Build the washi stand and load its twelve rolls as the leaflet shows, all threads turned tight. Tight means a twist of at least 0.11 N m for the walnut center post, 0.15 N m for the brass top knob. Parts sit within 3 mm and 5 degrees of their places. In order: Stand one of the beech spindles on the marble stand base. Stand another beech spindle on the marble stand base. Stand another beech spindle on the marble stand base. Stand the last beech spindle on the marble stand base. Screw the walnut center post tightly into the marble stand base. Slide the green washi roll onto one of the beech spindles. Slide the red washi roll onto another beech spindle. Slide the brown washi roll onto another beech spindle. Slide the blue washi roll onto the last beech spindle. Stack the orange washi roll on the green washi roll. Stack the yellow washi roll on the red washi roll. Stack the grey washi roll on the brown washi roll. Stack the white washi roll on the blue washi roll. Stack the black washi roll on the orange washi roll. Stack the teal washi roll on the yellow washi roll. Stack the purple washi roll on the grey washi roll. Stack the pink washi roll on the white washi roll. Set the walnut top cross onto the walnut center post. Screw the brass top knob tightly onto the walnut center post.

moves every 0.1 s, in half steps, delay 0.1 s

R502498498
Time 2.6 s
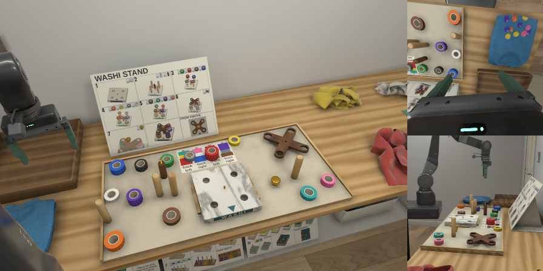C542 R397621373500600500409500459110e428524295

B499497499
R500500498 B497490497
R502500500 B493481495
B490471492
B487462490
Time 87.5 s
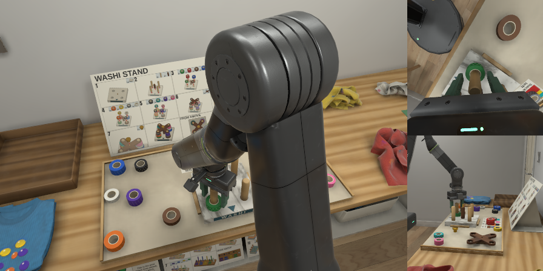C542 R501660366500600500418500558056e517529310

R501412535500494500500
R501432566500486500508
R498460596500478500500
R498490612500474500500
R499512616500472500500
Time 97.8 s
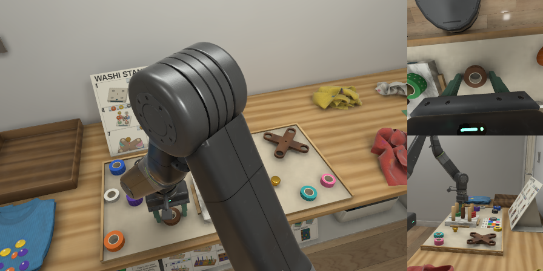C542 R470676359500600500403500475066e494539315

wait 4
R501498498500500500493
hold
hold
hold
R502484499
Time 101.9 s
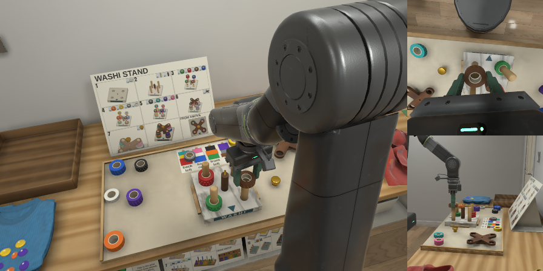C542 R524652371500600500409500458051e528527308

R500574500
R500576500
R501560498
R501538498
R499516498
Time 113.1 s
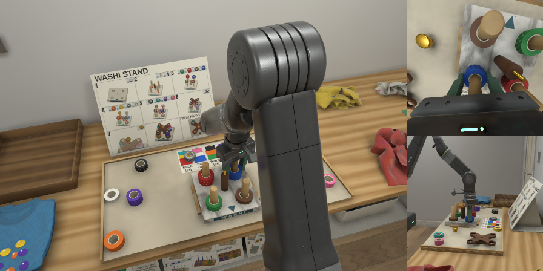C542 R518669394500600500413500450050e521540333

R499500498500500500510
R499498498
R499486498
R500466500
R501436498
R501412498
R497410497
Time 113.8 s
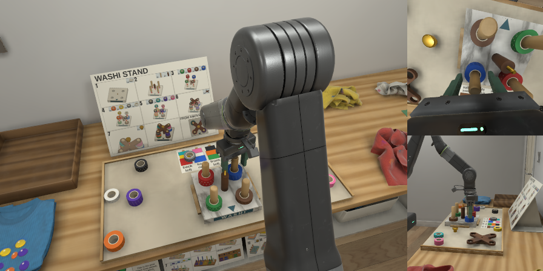C542 R518659394500600501413500450060e523535325

R487422491
R463444477498492499500
R435464457499482498506
R415484443500474500500
R405496438501470502500
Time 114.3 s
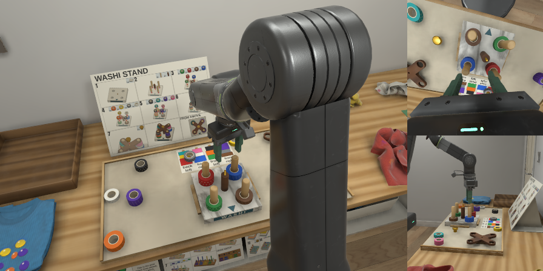C542 R508643388500600500418501443060e521529313

R403506436500468500500
R403512436500466500500
R403518436498466501500
R403520436499466502500
R403522438501466502500
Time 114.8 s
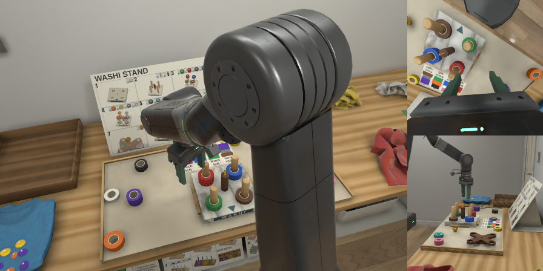C542 R481646371501600500440500420066e512529306

R405524438501466502500
R405526438498466501500
R405530438498466501500
R406534440501468502500
R408536439501468502500
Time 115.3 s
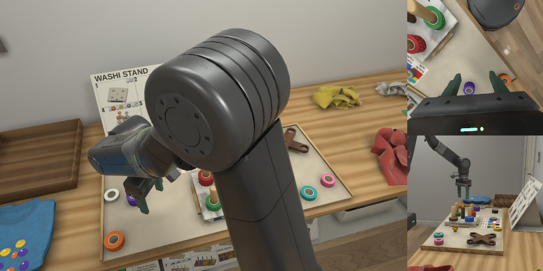C542 R455654354501600500468500405066e497533302

R411538443501470502500
R420540446498474501500
R441538462499484502500
R462534475501492502500
R484520488
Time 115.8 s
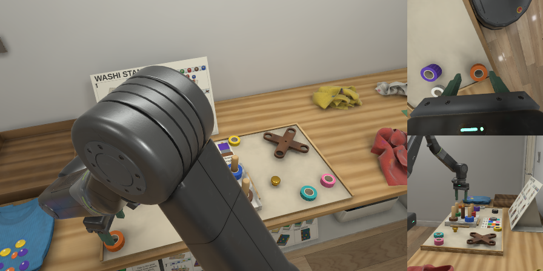C542 R434664341500600500490500401066e483540299

R495506495
R502500499
hold
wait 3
R502500501
R504500501
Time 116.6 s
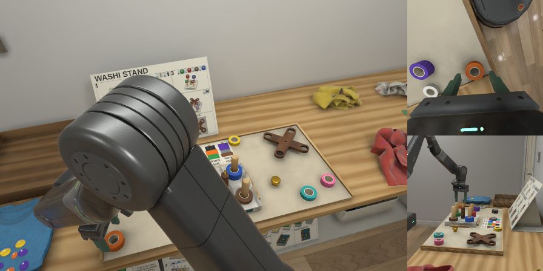C542 R432666340500600500490500400066e482541299

R504498501
hold
hold
hold
R502518499
R502534499
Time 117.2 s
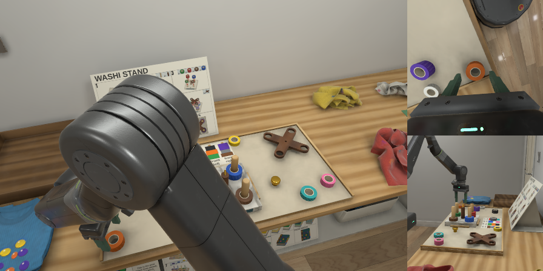C542 R432667340500600500490500400066e481541300

R500540500498498501500
R500534500
R502520499
hold
hold
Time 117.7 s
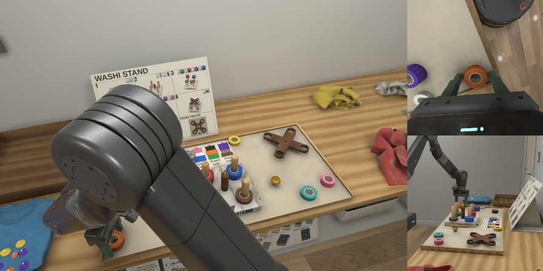C542 R432675340500600499491499400066e477545302

R502498499502500499480
hold
hold
hold
hold
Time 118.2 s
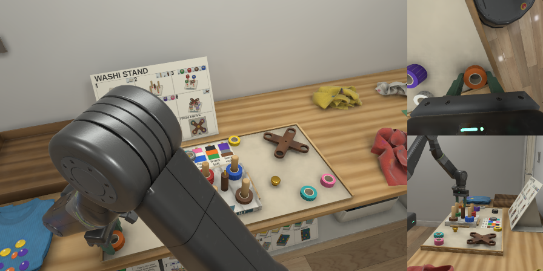C542 R432675340500600500491500400050e477545302

hold
R502498499500500500493
R502498499500500500504
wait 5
R504484501
R511468503499502502500
R534450510
R556436518500504500500
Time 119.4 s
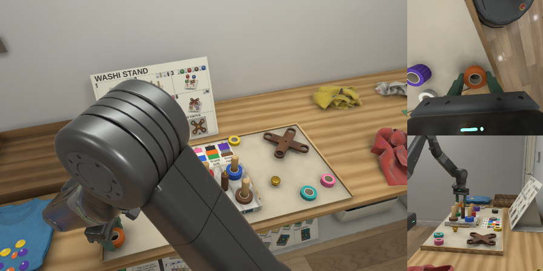C542 R435669341499600500490499400050e482541301

R577432528500506500500
R591436534500506500500
R602444536499508498500
R605450537501508498500
R607454538501508498500
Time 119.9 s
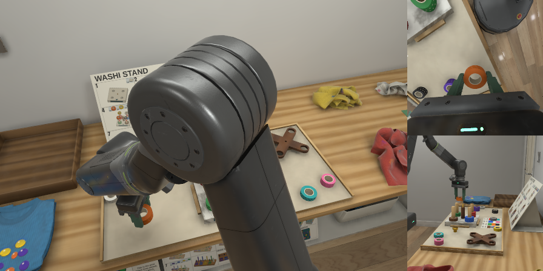C542 R460653350499600500484500401050e503530300

R609458540500508500500
R611464539500508500500
R611470539499508498500
R608478540501508498500
R601488538501508498500
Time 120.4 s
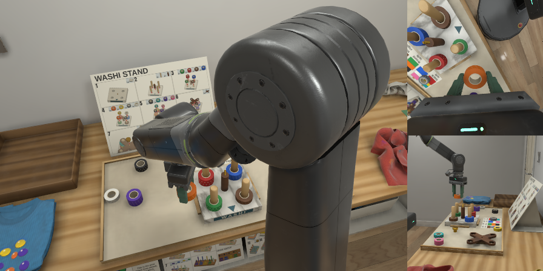C542 R489644361499600500476499403050e520525298

R577502528
R553512519500502500500
R525512510500502500500
hold
hold
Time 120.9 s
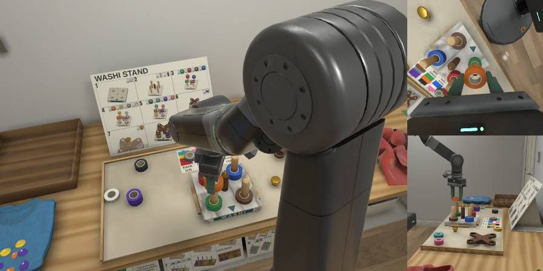C542 R501646366499600499473499404050e523525301

R501500498
hold
hold
R500500500
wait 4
R499500498
hold
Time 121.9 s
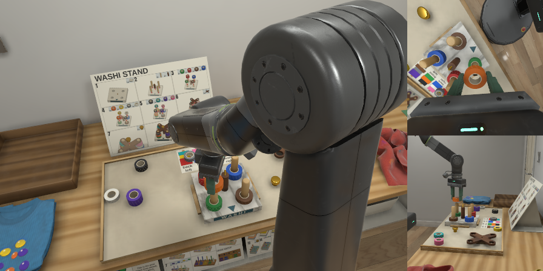C542 R501646366499600500473499404050e523525301

hold
hold
R501510498
R501522498
R501536498
R499546498502500499500
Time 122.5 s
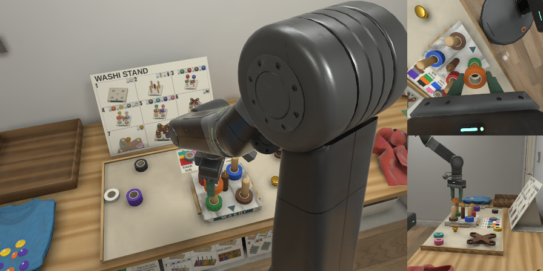C542 R501649365499600499473499404050e521526304

R500556500
R502560499
R502548499500500500500
R501530498
R499514498
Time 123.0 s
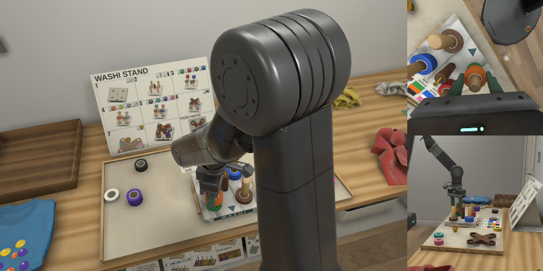C542 R501663366500600500473500404050e515531313

hold
hold
R499500498500500500510
hold
hold
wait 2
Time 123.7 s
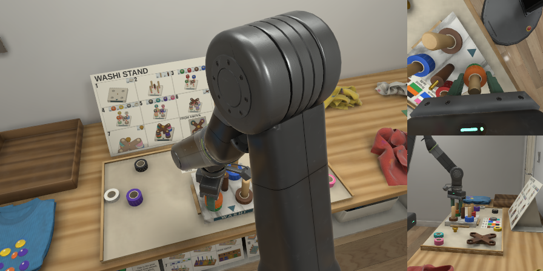C542 R501665365500600500473500404060e515531313

hold
R502492499
R502478499
R502452499
R501426498
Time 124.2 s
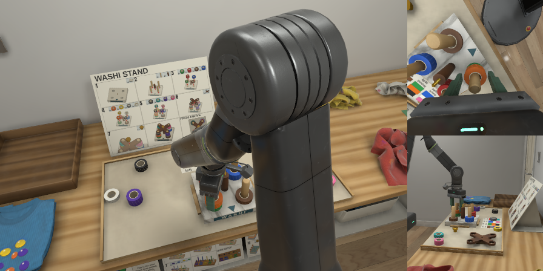C542 R501659366500600500473500404060e517529309

R503416503
R506424517500504500500
R513448542500514500500
R521472573500526500500
R526494594500534500497
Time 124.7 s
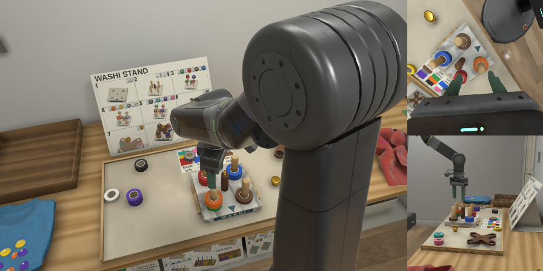C542 R504643374500600500464500407060e523526305

R531508604500540500500
R531516604500544500500
R531522604500544500500
R530528602502542499500
R530534602502542499500
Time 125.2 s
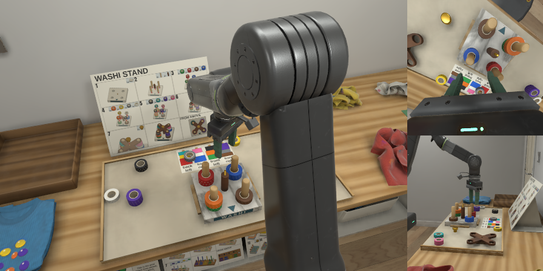C542 R512648403500600499430499428057e521537327

R530536600502542499500
R529540598502542499500
R528544594502538499500
R526548592502534499500
R521548575500528500500
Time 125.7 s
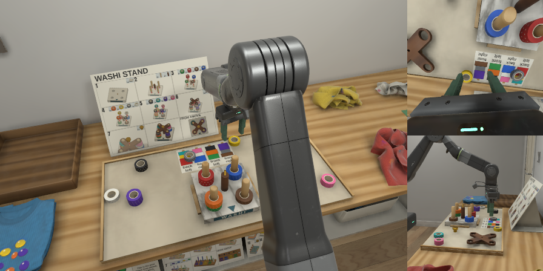C542 R520660430500600500409500459057e522554350

R515544550500518500500
R507530525
R503512510
hold
R501500498
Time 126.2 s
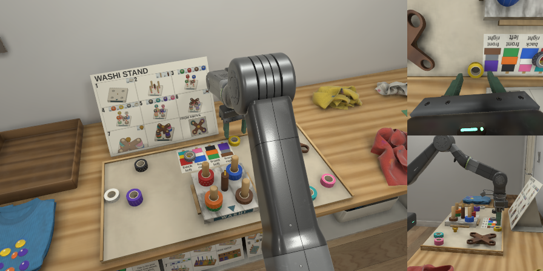C542 R522667438500600499406500466057e522562357

hold
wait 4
R499496498
hold
hold
hold
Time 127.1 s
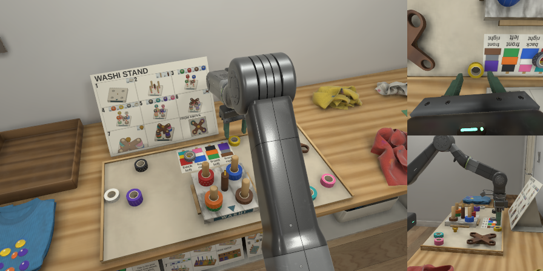C542 R522667437500600500406500466057e522562357

R497518497502502499500
R497536497
R497542497
R498534499
R499520498
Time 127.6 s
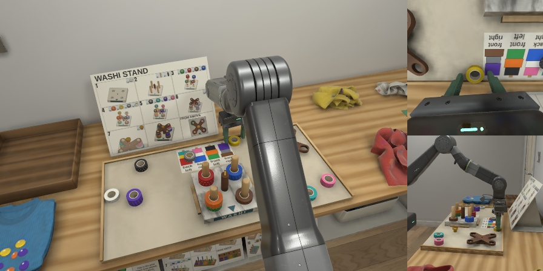C542 R521675437500600500406500467057e521565359

hold
hold
R499498498501500502481
hold
R499498498500500500500
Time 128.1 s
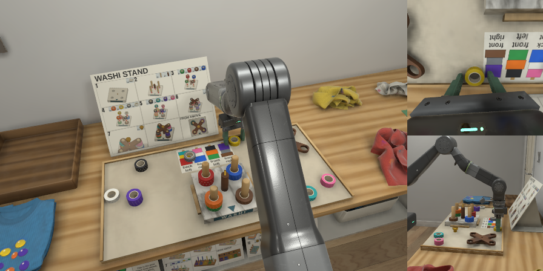C542 R521676437499600500406499467049e522566360

hold
hold
hold
R501498498500500500493
R501498498500500500504
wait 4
R496484493
R491466482
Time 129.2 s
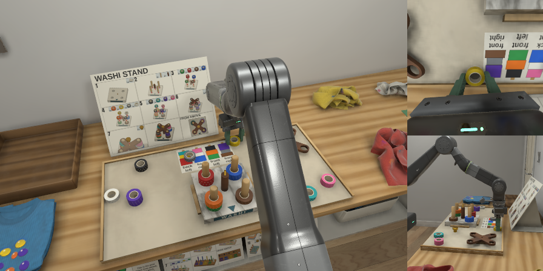C542 R521675437500600500406500467043e522565359

R476444457
R464430431
R455424413
R450426401
R444432397
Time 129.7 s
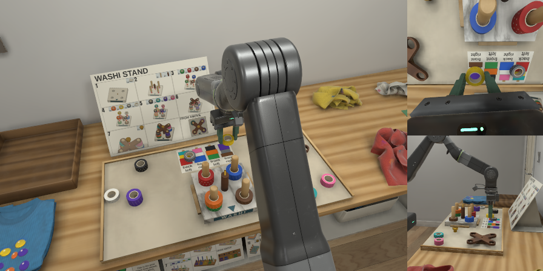C542 R511657418500600501406500467043e519547341

R443438393
R443446393
R446456396
R458480418
R471502443
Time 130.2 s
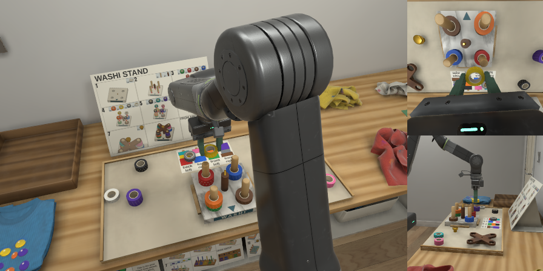C542 R497645392500600501406500467043e517533318

R486510471
hold
R499500498
R500500500
hold
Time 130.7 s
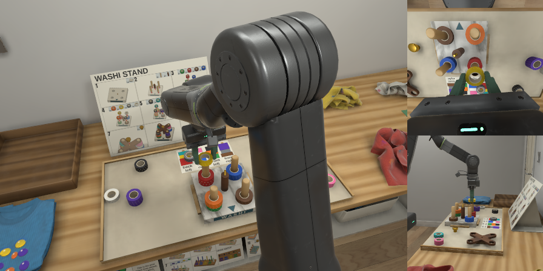C542 R495646388500600500406500467043e516532317

hold
hold
R502508499
R502520499
R502532499
R499538498
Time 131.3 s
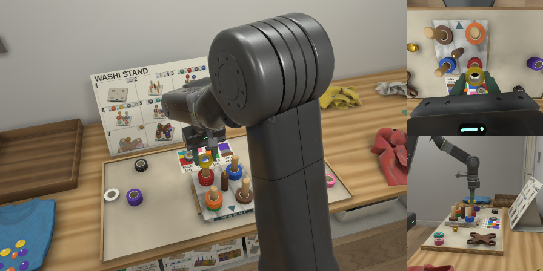C542 R495649388500600500406500467043e515533319

R499548498
R501552498
R501542498
R501526498
R501512498
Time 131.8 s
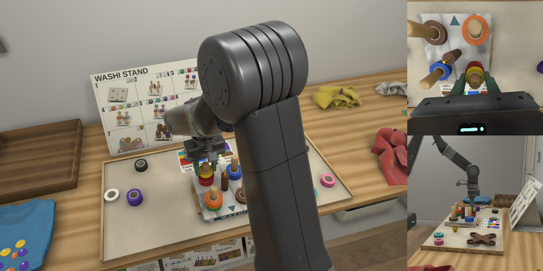C542 R495661388500600500406500467043e512538325

hold
hold
R501500498500500500510
hold
hold
hold
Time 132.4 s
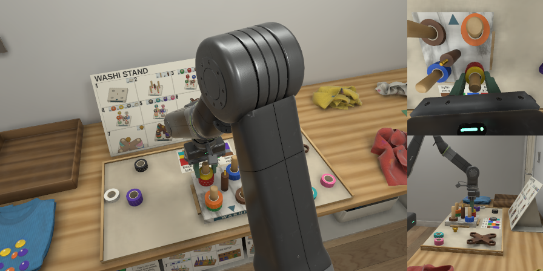C542 R495662388500600500406500467053e511538325

hold
hold
R500490500
R500478500
R494472510
R485470531500502500500
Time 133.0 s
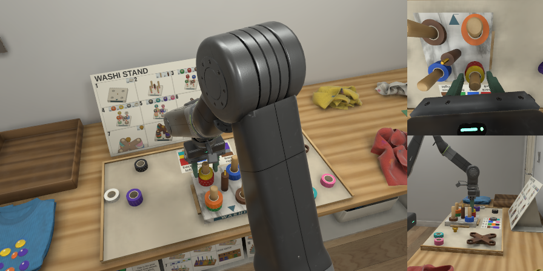C542 R495660389500600500406500467053e512537324

R471484557500504500503
R459504581500506500500
R454522593500508500500
R454534593500510500500
R464536575
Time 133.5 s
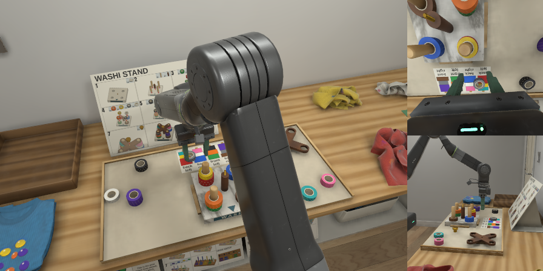C542 R485660408500600499404500472056e505549338

R474532552502504501500
R485522531
R495510512
hold
hold
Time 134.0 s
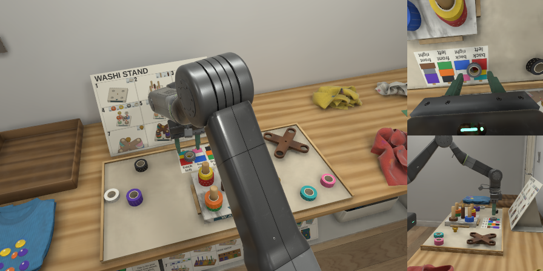C542 R480666419500600500403500474056e502556344

hold
hold
hold
R504518499
R506538498
R503544497
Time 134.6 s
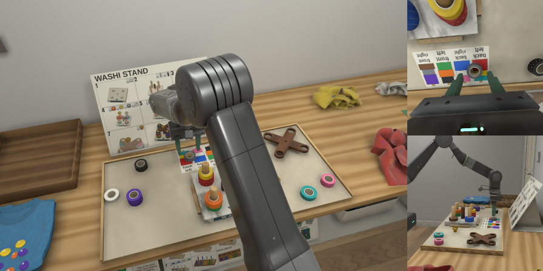C542 R481671419500600500403500474056e501558346

R502534499
R501520498
hold
hold
R502496499500500500481
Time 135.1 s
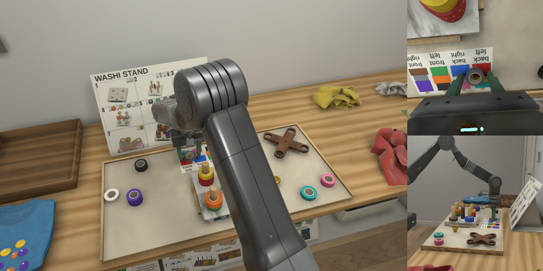C542 R481676418500600500403500474056e500560347

hold
hold
hold
hold
R501498498500500500496
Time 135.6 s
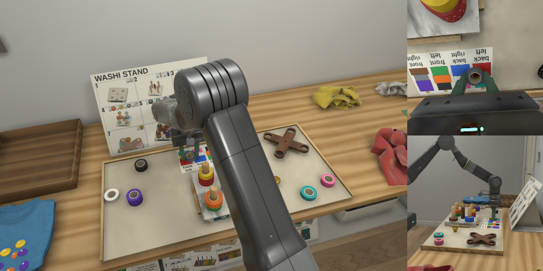C542 R481676418500600500403500474040e500560347

hold
R499498498500500500496
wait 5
R503482497
R507462494
R518432483500502500500
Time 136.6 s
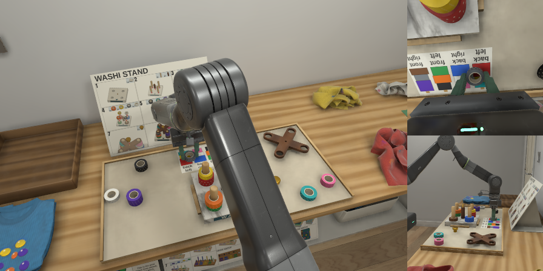C542 R481673418500600500403500474039e501558346

R530410465
R550402446
R566412429
R575430416
R582444411
